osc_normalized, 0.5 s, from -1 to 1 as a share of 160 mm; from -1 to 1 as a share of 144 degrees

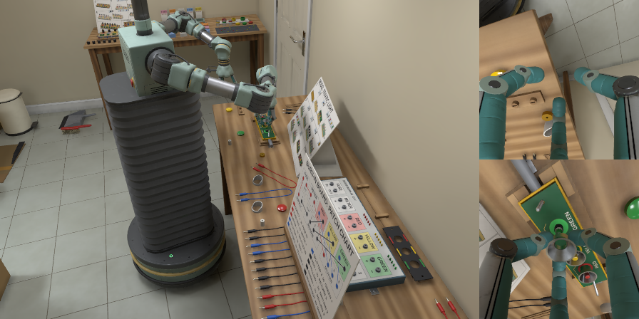R 494 -161 83, 0 0 -100, -25 97 0, 21, tips 0 -17 146, 18 10 146, -16 9 146. L 457 272 76, 0 0 -100, 2 100 0, 41, tips 0 29 147, 25 -14 146, -25 -14 146. Base. Camera -227 -1591 1016, 30 75 -58, 92 -40 -4

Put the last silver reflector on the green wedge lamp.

[0.014, -0.016, -0.183, 0.001, 0.008, 0.000, 0.91, 0.000, 0.000, 0.000, 0.000, 0.000, 0.000, 0.000, 0.000, 0.000, 0.000, 0.000, 0.000, 0.000, 0.000, 0.000, 0.42, 0.000, 0.000, 0.000, 0.000, 0.000, 0.000, 0.000, 0.000, 0.000, 0.000, 0.000, 0.000]
